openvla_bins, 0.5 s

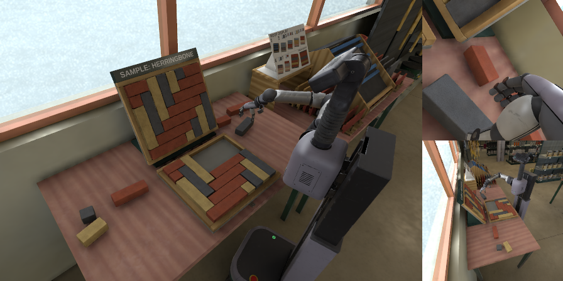R 201 -130 1429, -6 75 66, -83 -40 38, 59, tips 13 5 105, 18 76 105, 3 76 105, -11 76 103. Base. Camera 1720, 6 -75 -66

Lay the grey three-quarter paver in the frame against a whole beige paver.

126 151 148 128 128 128 139 128 133 128 128 124 128 128 125 128 128 127 128 128 128 128
